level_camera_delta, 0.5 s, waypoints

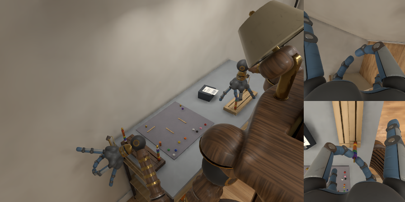R 534 1040 1229, 0 100 0, -4 0 -100, 12, tips 0 -16 162, 124 0 174, 0 16 162, -116 0 177. L -410 957 637, -89 36 -26, -16 28 95, 12, tips 0 16 163, 144 0 159, 0 -16 163, -143 0 160. Base. Camera 2023, -6 63 77, 100 10 0

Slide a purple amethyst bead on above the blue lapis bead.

R500500500500500500509t500496500i503500498m500505500r495500497 L500500500t500500500i502500498m500500499r496500496 B500500500
